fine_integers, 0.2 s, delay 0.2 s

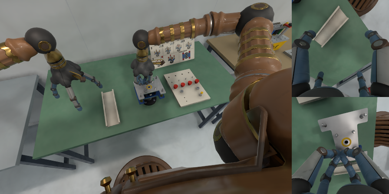R 590 -191 174, 0 0 -100, -49 87 -1, 5, tips 0 -13 176, 10 -1 174, 1 11 174, -10 0 174. L 593 168 245, 0 0 -100, -100 6 0, 195, tips 0 110 179, 110 0 179, 0 -110 179, -109 0 179. Camera 102 -25 770, 52 -20 -83, -35 -94 0
59016,-19092,17420,-8020,30355,-87,499,0,-1330,17558,1042,-97,17394,63,1128,17390,-1043,-31,17383,59302,16769,24465,-21582,22827,-19,19540,0,10980,17851,10996,-13,17882,-3,-11018,17861,-10939,-7,17938

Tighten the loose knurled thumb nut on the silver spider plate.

59015,-19059,16942,4014,31123,-39,0,0,-1077,17374,841,0,17387,-37,928,17290,-963,-37,17378,59306,16777,24411,-21583,22836,-14,19540,0,10914,17871,10905,-29,17874,-3,-10959,17872,-10923,-30,17951
